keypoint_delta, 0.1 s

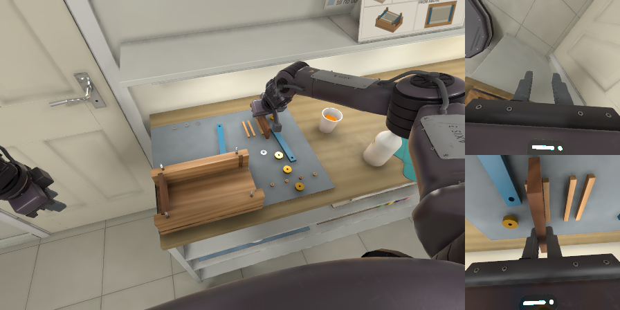R 109 603 628, -13 86 49, -96 0 -26, 11. L -429 509 232, -5 98 17, -72 -15 68, 32. Base. Head -16 54. Camera 659, 0 81 59, 100 0 0

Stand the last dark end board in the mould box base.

R500498499490500498511500503 L500500500
